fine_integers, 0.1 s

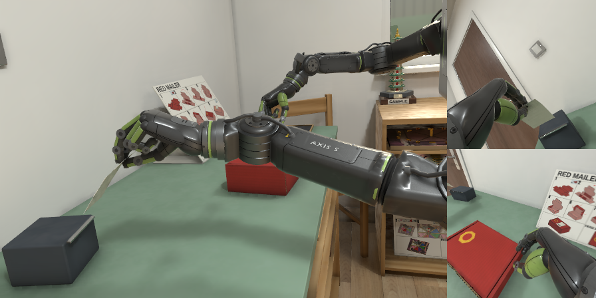R 533 -139 905, -10 50 -86, 98 18 0, 20, tips 15 29 125, 24 64 125, 6 65 125, -10 40 66, -21 39 60. L 632 458 977, 80 25 -54, -52 -16 -84, 0, tips 15 -39 124, 23 -51 125, 6 -52 125, -10 -42 56, -22 -42 51. Base. Camera 244 954 1132, 38 -89 -25, -93 -37 -10
53291,-13901,90545,-17193,-20650,-4703,2021,1521,2914,12462,2391,6409,12517,639,6460,12493,-966,4026,6564,-2137,3913,5974,63217,45759,97711,-18037,13216,-7193,0,1514,-3937,12381,2329,-5109,12534,594,-5161,12479,-1035,-4216,5589,-2209,-4197,5063,0,0,0

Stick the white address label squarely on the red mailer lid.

53273,-13890,90557,-17190,-20648,-4703,2045,1457,2930,12381,2323,6476,12510,637,6478,12500,-967,4028,6570,-2121,3914,5984,63194,45711,97700,-18021,13211,-7200,0,1527,-4557,12198,2278,-4825,12373,591,-4767,12375,-1033,-4312,5592,-2156,-4152,5089,4,7,0
